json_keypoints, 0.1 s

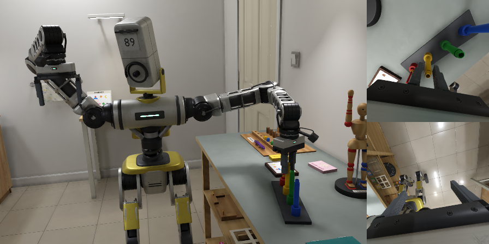R 282 -289 398, 0 0 -100, 0 -100 0, 110. L 364 471 109, 0 0 -100, 42 -91 0, 26. Base. Camera 1336 -9 559, -96 11 -24, 13 99 -5
{"right": {"points": [281.9, -288.7, 517.5, 282.2, -223.8, 397.5, 281.9, -353.8, 397.6]}, "left": {"points": [363.8, 471.1, 229.3, 373.2, 449.8, 109.3, 353.9, 491.9, 109.3]}, "base": [0.0, 0.0, 0.000]}

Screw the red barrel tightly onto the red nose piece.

{"right": {"points": [281.9, -288.8, 517.6, 282.1, -223.8, 397.6, 281.9, -353.8, 397.6]}, "left": {"points": [364.2, 470.9, 254.0, 373.7, 449.6, 134.1, 354.4, 491.7, 134.0]}, "base": [-0.1, 0.0, 0.000]}
